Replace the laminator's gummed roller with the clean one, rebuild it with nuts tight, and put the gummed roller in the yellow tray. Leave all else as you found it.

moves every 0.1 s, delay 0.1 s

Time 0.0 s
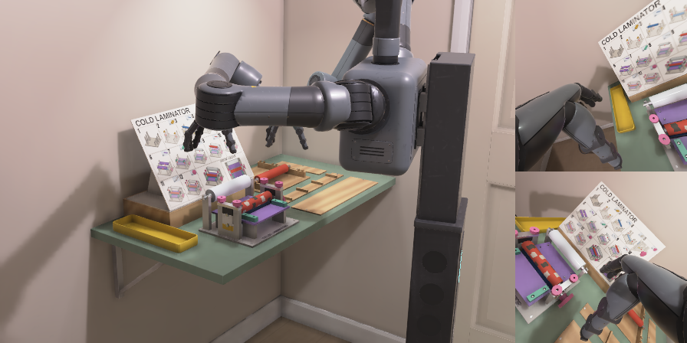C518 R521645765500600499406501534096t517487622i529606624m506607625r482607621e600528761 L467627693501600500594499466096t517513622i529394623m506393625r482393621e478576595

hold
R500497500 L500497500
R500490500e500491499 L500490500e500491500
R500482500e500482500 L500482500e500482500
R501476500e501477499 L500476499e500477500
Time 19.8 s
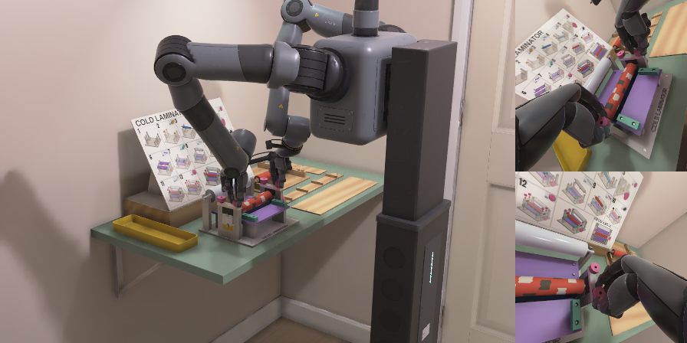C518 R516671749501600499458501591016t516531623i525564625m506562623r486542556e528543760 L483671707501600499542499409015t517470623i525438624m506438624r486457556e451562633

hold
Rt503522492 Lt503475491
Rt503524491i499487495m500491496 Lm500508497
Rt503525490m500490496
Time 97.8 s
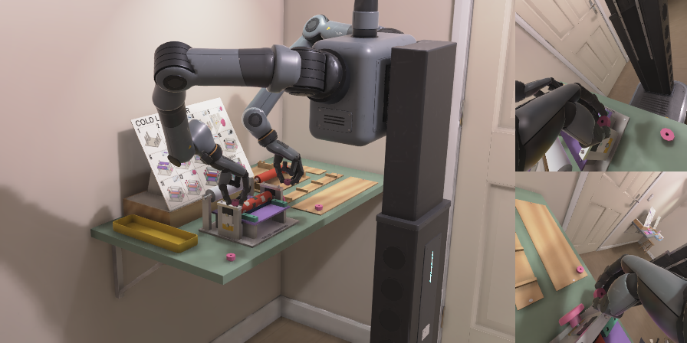C518 R523672756501600500597499476016t516531623i525562624m506564625r486543556e547560785 L483667697501600501405501468016t517470623i525437625m506439624r486458557e452561627

R523528498499548500500 L512529479499530500500t503480494i499513496m500507497
R520535499499542501500 L511539482499527500500t503483494i499512496m500506497e500523527
R516540499500534501500 L508547485500522500500t503484496i499511497m500505498e501528527
R511538499500522501500t503522493 L506546490500514500500t502485496
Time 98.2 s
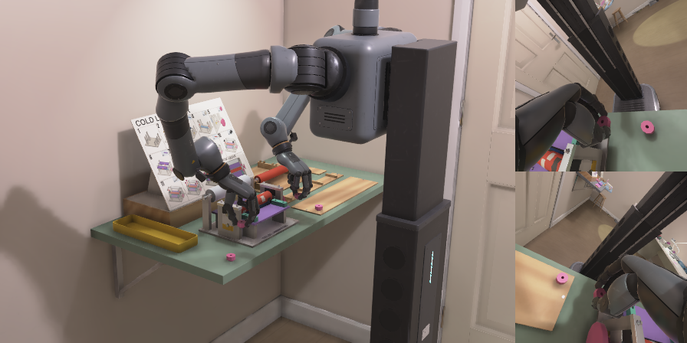C518 R532684755501600499561499421016t517531623i525562624m506564625r486543556e562569793 L488681689501600500401501510016t517470623i525437625m506439624r486458557e451569636

R506531499500511501500 L503538494500506500500t502486496i499510497m500504498
R501520500500504501500 L500525498500502501500t502485495i499511496m500505498
R501514499 L500516499
R500507499t502520493 L500507500t502486496i499510497
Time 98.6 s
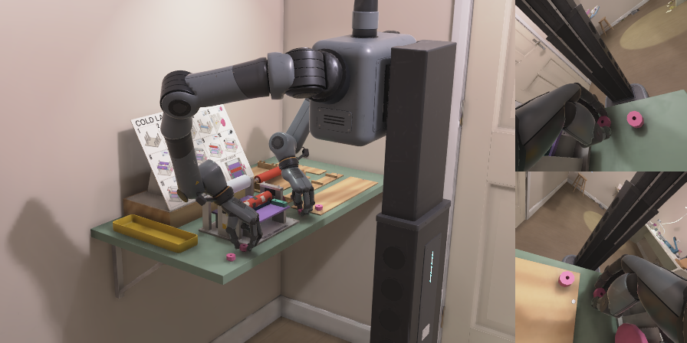C518 R534697755501600499547499412016t517531623i525562624m506564625r486543556e566579793 L489696686501600500402501520016t517471623i525437625m506439624r486458557e453580643

R500502500m500487494 Lt502485496
Ri500493498 Lt502483495i499512497m500506498
Li499512496
hold
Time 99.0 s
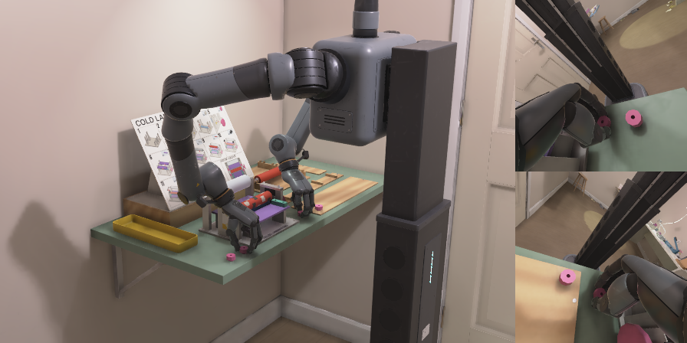C518 R534698755500600499548499412016t517531623i525562624m506564625r486543556e566580793 L489697686501600500402501519016t517471623i525437625m506439624r486458557e453582644

Lt502484495i499511496m500505498
hold
L499500500
hold
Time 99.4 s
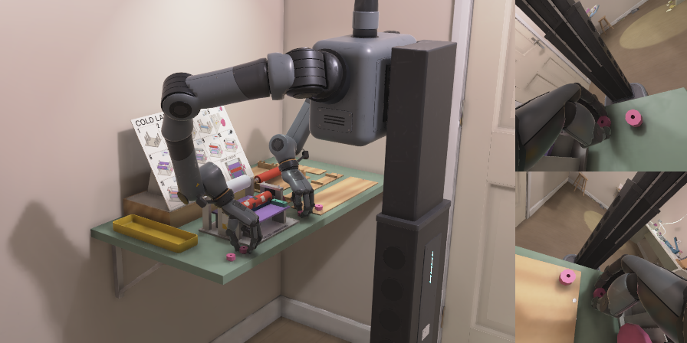C518 R534698755500600499548499412016t517531623i525562624m506564625r486543556e566580793 L489697686501600500402501519016t517471623i525437625m506439624r486458557e453582644

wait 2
Rt500510497i500496499m500494497 Lt501492498i500506498m500503499
Rt499500500i500499500m500499500 L500500500500499500500t500500501i500501500m500501500
R500500500500499500500t500499500i500501500m500501500 Lt500501500i500499500m500499500
Rt501499500i500502500m500501500 Lt500501500i500498500m500498500
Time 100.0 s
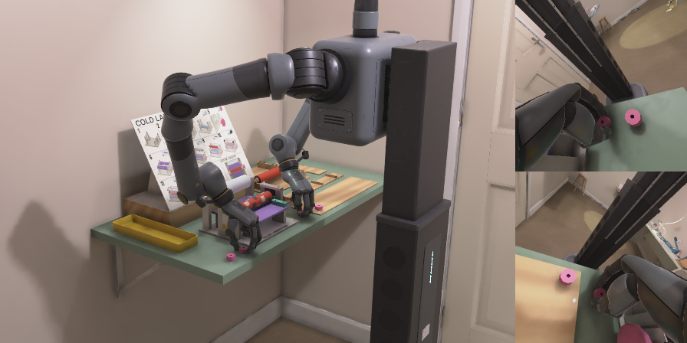C518 R534698755500600499548499412018t516530624i525563624m506564625r486543556e566580793 L488697686501600500402501519018t517472623i525436625m506439625r486458557e453582643

Rt501499500i500503500m500502500 Lt500501499i500498500m500497500
Rt500498500i500503500m500503500 L500499500t500502500i500497500m500497500
R500497500500501500500t500491500i501509501m500509500r500499504 L500496500t500508500i501492500m500490500r500501504
R500493499t500492500m500507500r500498506 L500493500500501500500t500507500r500502506
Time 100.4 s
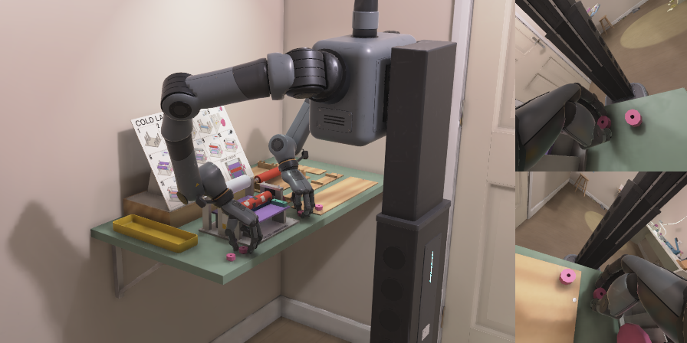C518 R534697755500600499548499412027t517525624i525568624m506569625r487542557e566580793 L488697686501600500402501518027t517476623i525431625m506433625r487458557e453581643

R500490500r500498507 L501491500t500504500m500493500r500502507
R500491500i500502500r500499505 L501491500r500501505
R500495500r500500504 L500495500r500500504
hold
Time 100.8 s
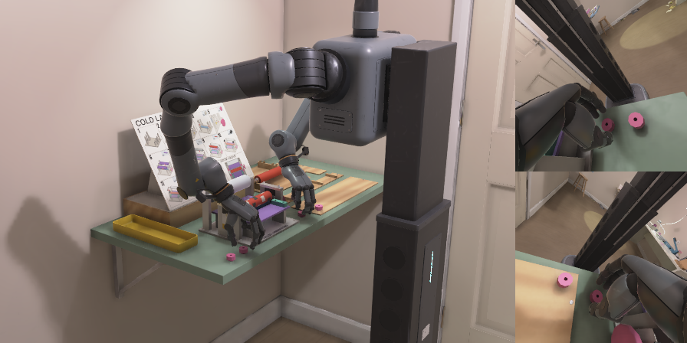C518 R534694755500600499548499412038t517520624i526574625m506574625r487540565e567578794 L488694686501600500402501519037t516480623i526427625m506426625r487460565e452579643

R500500500r500500502
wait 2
Lt500503501i500495501m500504498
Lt500513502i501485502m500517487
Lt500524500i502475500m500528468
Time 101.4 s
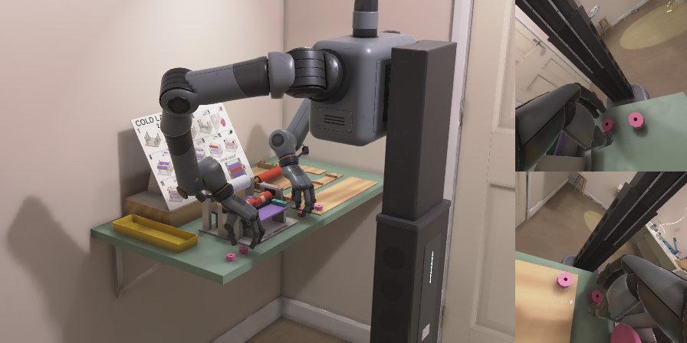C518 R534694755500600499548499412038t517520624i526574625m506574625r487540567e567578794 L488694686501600500402501519039t516482624i526423626m506429623r487460566e452579643

Lt500527498i502475498m500523460
Lt501520497i502484497m500511467
Lm500503486
Lm500501494
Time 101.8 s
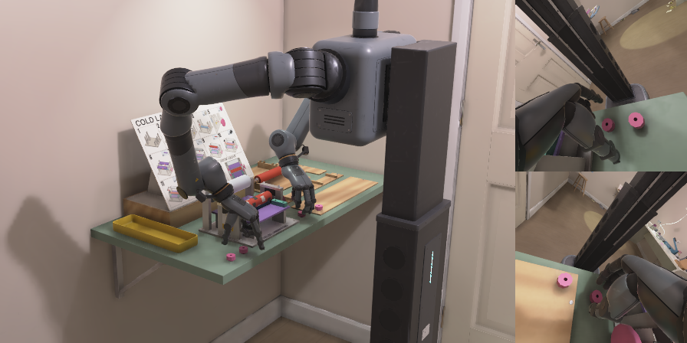C518 R534694755500600499548499412038t517520624i526574625m506574625r487540567e567578794 L488694686501600500402501519068t517511623i529395624m506456579r487460566e452579643

Lm500500497
hold
Rt500497501i501505501m500496498
Rt500487502i502515502m500483487
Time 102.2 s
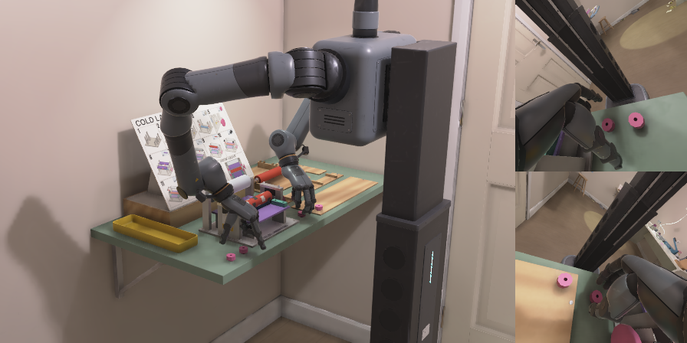C518 R534694755500600499548499412038t517519624i526574625m506574625r487540567e567578794 L488694686501600500402501519071t517513622i529395624m506457575r487460566e452579643

Rt500476500i502525500m500472468
Rt500473497i502525497m500477460
Rm500489467
Rt500490497m500497486
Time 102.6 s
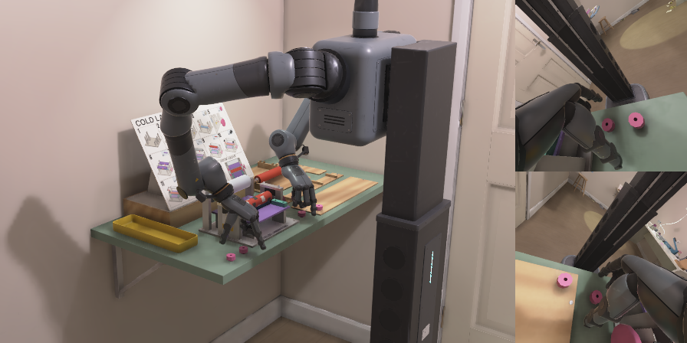C518 R534694755500600499548499412063t517494624i529601625m506545587r487540567e567578794 L488694686501600500402501519071t517513622i529395624m506457575r487460566e452579643

Rt500496499m500499494
Rm500500497
hold
hold
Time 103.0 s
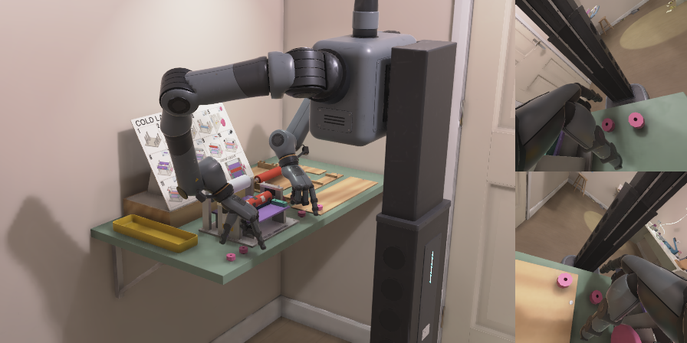C518 R534694755500600499548499412071t517487622i529605624m506544576r487540567e567578794 L488694686501600500402501519071t517513622i529395624m506457575r487460566e452579643

R500496500t500503501i499492502 L500497500t500498501i500502501
R500492500500501500500t500508502i499487502 L500494500t499492501i499508501
R499485500500502500500t500511502i499485499 L499489501500499500500t500489501i499511501
R497477499500504500500t500511501i499489495 L499485502500496500500t500489501i499512500
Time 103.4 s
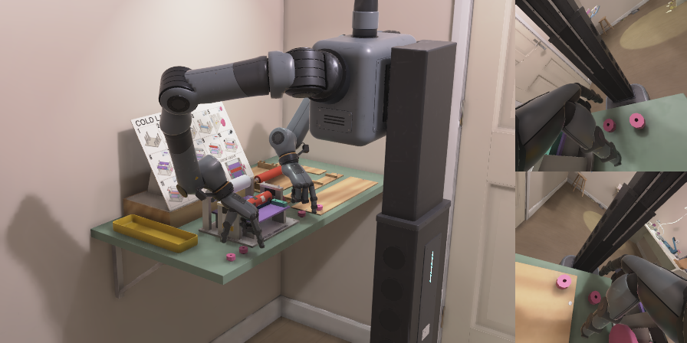C518 R534690755500600499547499412057t517495624i528592625m506544575r487540567e568575795 L488691687501600500402501519059t517505623i528403625m506457575r487460566e452577642

R494470500500509500500t500510497i499490489e508478504 L498479506500491500500t500490498i499512494
R490467499500514500500t500510493i499489486 L496474510500485500500t500488491i499512488
R486469499500521500500t500511487i499490490 L493473515500478499500t500486484i499511485
R482473499499527500500t500511487i499490495 L492476518500473499500t500489487i499510490
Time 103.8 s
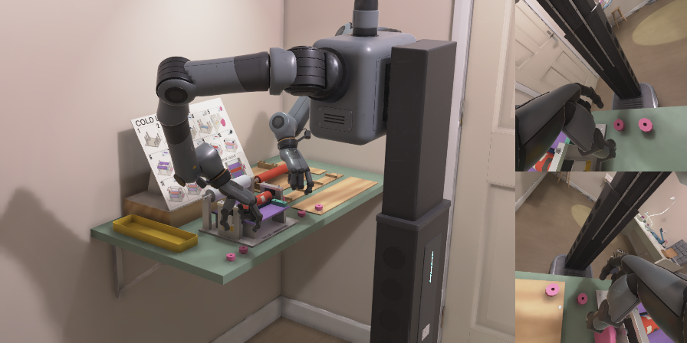C518 R529677755500600500527499404034t517509617i527577610m506544575r487540567e574565797 L486681691501600500400501497034t517489615i527420613m506457575r487460566e451570636

R479478499499530500500t500510491i500498499 L491479521500470500500t500491493i499510496
R479483499500532500500t500510495i499496499 L491482522500469500500t500495500i500501499m500500499
R479488499500532500500t500505500i499492497m500500498r500500499 L491485521500469500500t501485496i499513495m500500497r500500498
R478492498500532500500t500501500i500498500m500500499r500500501 L490488521501468500500t500496499i500503500m500499500r500500501
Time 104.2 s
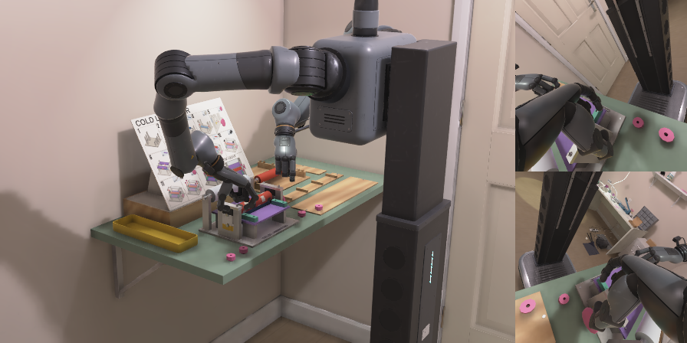C518 R521670754501600499486499401021t517520608i526571609m506544575r487540567e580562797 L483673699501600499409501458022t517480609i526427609m506457575r487460566e452566631

R478496498500532501500t500502500i500500501r500500501 L490491522501468500500i500500501m500500501r500500501
R479498499500531501500t501510496i499491497m500500499r500500499 L491493521500469500500t500493498i499508498m500500499r500500499
R481502499500528501500t500501499i500501500m500500501r500500499 L492495520500472501500t500502500i500499500m500500501r500500501
R484504499500524501500t500499500i500503501 L493498517501476501500i500497501m500500501r500500501
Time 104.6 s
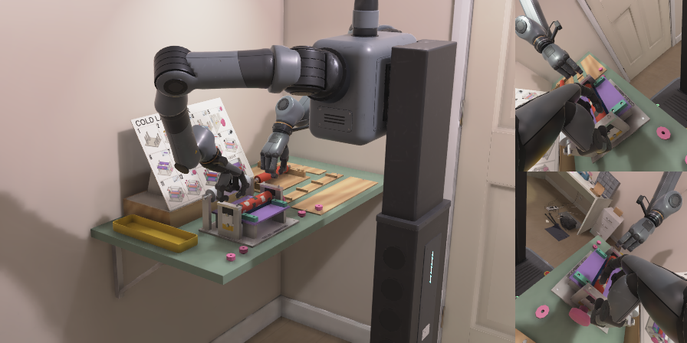C518 R512668754501600499442500418011t517526607i526564607m506544574r487540566e583561798 L478669708501600499439500421009t518472606i526436607m506456574r487460566e452564627

R489505499500517500500 L496501511501483500500m500500501r500500501
R494506499500510500500 L498503506500490500500t500502501
hold
hold
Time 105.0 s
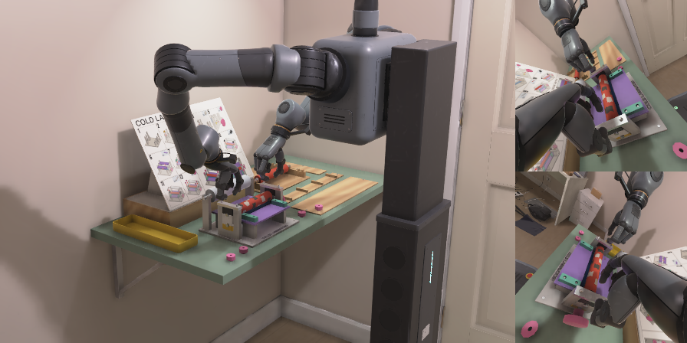C518 R508670753501600499426500433017t517523607i526569609m506544575r487540566e582562798 L477670713501600499458500409017t517477607i526431609m506456575r487460567e452563629

L500500500
R500500500
hold
hold
R500507500 L501508500
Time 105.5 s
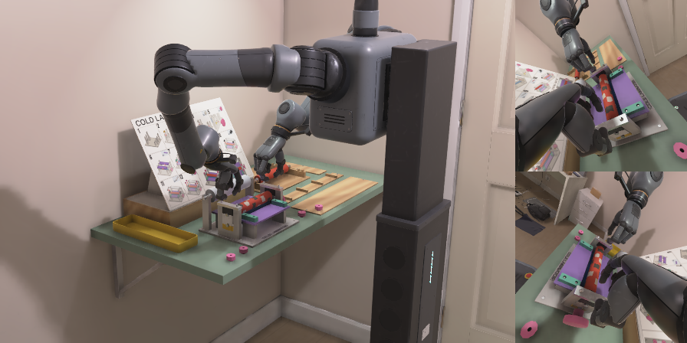C518 R508670753501600499426500433017t517523607i526569609m506544575r487540566e582563798 L477670713501600500458500409017t517477608i526430609m506456575r487460567e452563629

R500514500 L501515500
R500517500500501501500 L501517500
R499515500 L499514500
R500508500 L500508500
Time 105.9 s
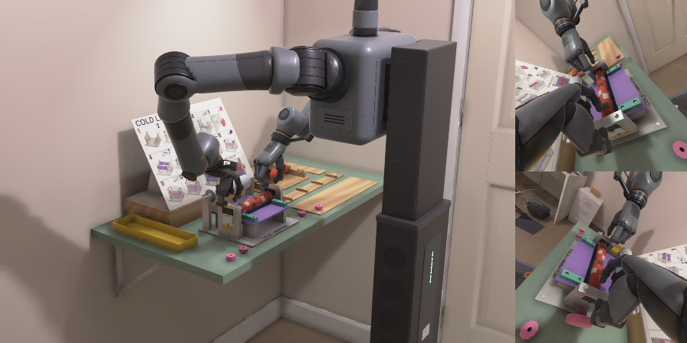C518 R507677753500600499425499433017t517523607i526569609m506544575r487540566e582569798 L477677713501600499458500409017t517477608i526430609m506456575r487460567e452569629

hold
hold
hold
Rt500503500i500497500 Lt500497500i500503500
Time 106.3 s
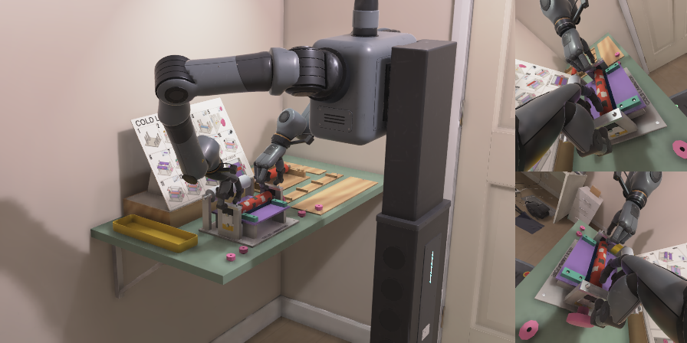C518 R507677753500600499425499434017t517523607i526569609m506544575r487540566e582569798 L477677713501600500458500409017t517477608i526430609m506456575r487460567e452569629

Rt500505500i499495500 L500500500t500495500i500505500
Ri499495500 Li500505500
Ri499495500 Li500505500
Ri499495500 Li500505500
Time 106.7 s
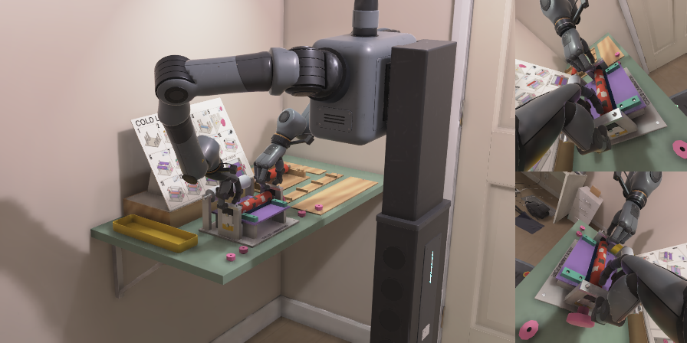C518 R507677753500600499425499434009t517528607i525564609m506544575r487540566e582569798 L477677713501600500458500409009t517472608i525436609m506456575r487460567e452569629

Rt500502500i499495500 Lt500498500i500505500
Rt500502500i500495500 Lt500498500i500505500
Rt500503500i500494500 Lt500497500i500501500
Rt500501499i500497498m500500499 Lt500499498i500503498m500500499r500500499
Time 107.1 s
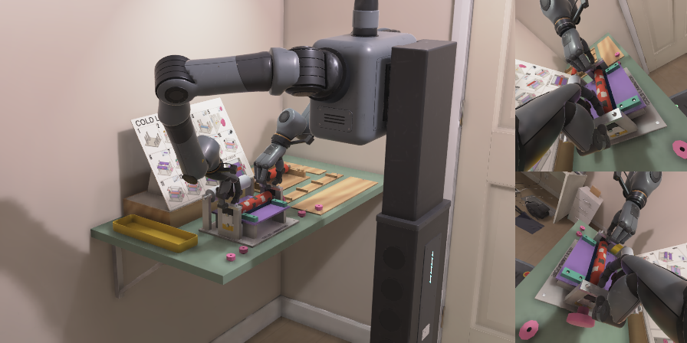C518 R507677753500600499425499434006t517529608i525559610m506544575r487540566e582569798 L477677713501600500458500409006t517471608i525440610m506456575r487460567e452569629

R500501500t501505498i500495496m500500497r500500497 Lt501495497i500506496m500500497r500500497
Rt501509496i499493494 Lt501492496i499509495
Rm500500497r500500497 Li499507496m500500497r500500497
Rt501510497i499491496m500500497r500500497 Lt501491497i499509496m500500497r500500497
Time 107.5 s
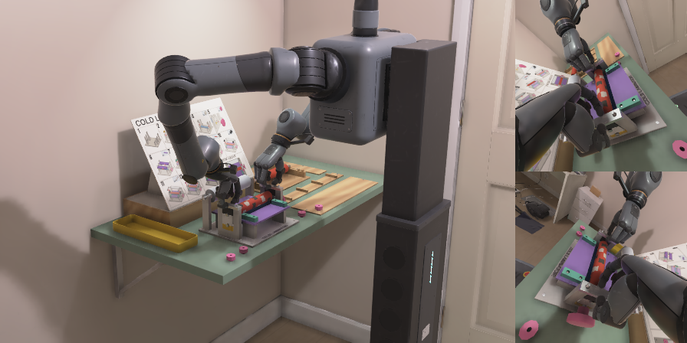C518 R507677753500600499425499434005t517530607i525558609m506544572r487540564e582569798 L477677713501600500458500409005t517470607i525441609m506456572r487460564e452569629

Rm500500497r500500497 Lm500500497r500500497
Rt502509497m500500497r500500497 Lm500500497r500500497
Rm500500497r500500497 Lm500500497r500500497
R500500500 L500499500
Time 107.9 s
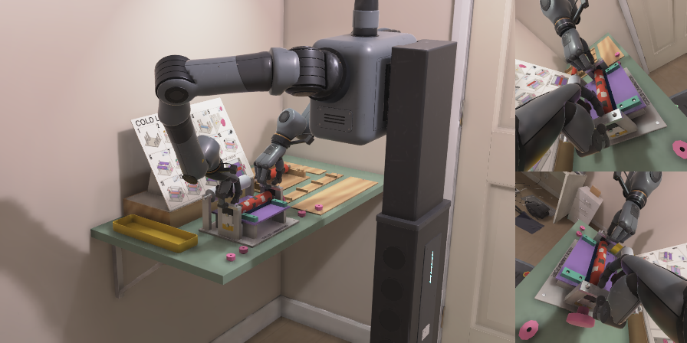C518 R507677753500600499425499434005t517530607i525558609m506544568r487540559e582569798 L477677713501600500458500409005t517470607i525441609m506456568r487459560e452569629

R500495500i499491495m500500497r500501498 L500495500m500500497r500499498
R500490500 L500490500500499500500
R500486500 L500487499
R502486501m500501498r500501499 L500487498i499509495m500499498r500499499
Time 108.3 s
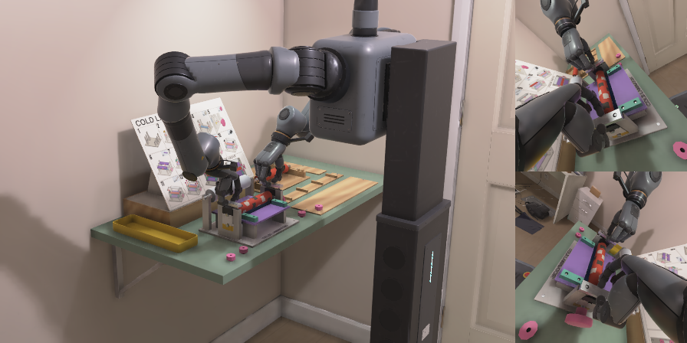C518 R507674753500600499425499434005t517530607i525558610m506544565r487541558e582567798 L477674713501600500458500409005t517470607i525441609m506456565r487459558e452567629

R509488506 L497490494
R518494513500499500500 L494494488500501500500
R530505521 L491501480
R541517528 L488508473500501500500
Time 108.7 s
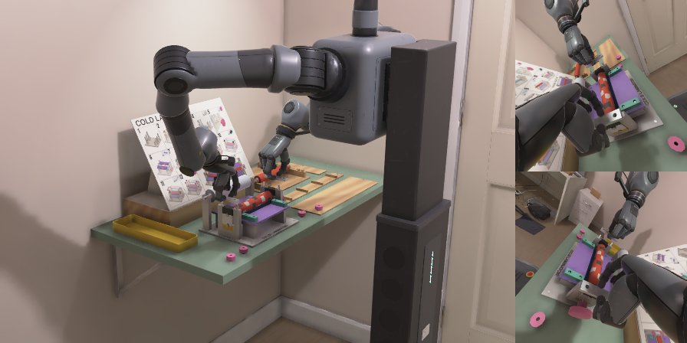C518 R515671759500600499426499433005t517530607i525558610m506545564r487542557e592564798 L474671708501600500458500409005t517470607i525441609m506455563r487458557e453564623

R546525532500499499500 L486515470
R546530533 L486519470500501500500
R544533532500499500500 L486524471
R544535531 L485530471
